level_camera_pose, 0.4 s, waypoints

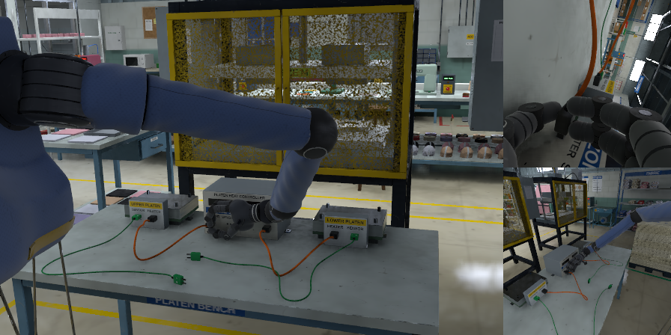R -164 629 1783, -87 24 43, -30 -95 -6, 9, tips 0 -43 174, 15 -12 158, -15 -10 160. Base. Camera 700, -1 24 97, 100 3 0
R459657696413524543470405494009t500500500i500500500m500500500 B500500500

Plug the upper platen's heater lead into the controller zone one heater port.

R459657696413524543470405493000t500514497m500493494
